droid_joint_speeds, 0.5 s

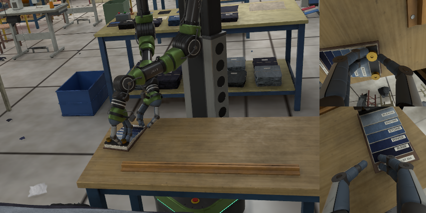R joints -51 -2 77 34 -25 85, 418 149 888, 63 17 -76, 27 -96 1, 24, tips 0 -21 145, 12 20 147, -12 20 146. L joints -4 10 75 -16 -49 -155, 582 210 907, -2 0 -100, 97 26 -2, 19, tips 0 19 145, 12 -18 146, -12 -17 146. Torso joints 822. Base. Camera 1219 1368 1670, -53 -73 -44, -77 63 -12

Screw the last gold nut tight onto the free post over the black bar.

[0.00, 0.00, 0.00, 0.00, 0.00, 0.00, 0.79, 0.000, 0.000, 0.000, 0.000, 0.000, 0.000, 0.000, 0.000, 0.002, -0.15, 0.23, -0.31, -0.76, -0.85, 1.91, 0.78, 0.000, 0.006, 0.000, 0.000, -0.006, 0.000, 0.000, -0.008, 0.000, 0.000, 0.000, 0.000, 0.000]
